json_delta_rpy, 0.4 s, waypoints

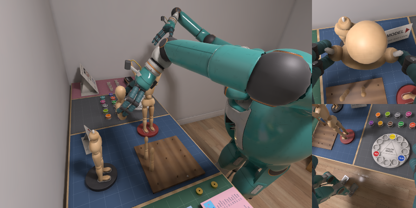R 442 -500 419, 43 61 -67, 61 -74 -28, 126, tips 0 -75 146, 12 74 147, -12 74 147. L 616 130 305, 64 10 -76, 15 -99 0, 89, tips 0 55 146, 12 -52 146, -12 -50 146. Base. Camera 533 623 584, -5 -87 -49, -100 4 4

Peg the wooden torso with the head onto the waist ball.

{"right": {"position": {"x": -0.2, "y": -0.1, "z": 0.1}}, "left": {"position": {"x": 45.5, "y": 32.5, "z": 2.8}, "rotation": {"roll": -0.2, "pitch": -0.4, "yaw": -0.6}, "grip": 0.59, "thumb": {"thumb_x": 0.0, "thumb_y": -4.1, "thumb_z": 0.2}, "index": {"index_x": 0.0, "index_y": 4.1, "index_z": 0.2}, "middle": {"middle_x": 0.0, "middle_y": 2.7, "middle_z": 0.1}}}
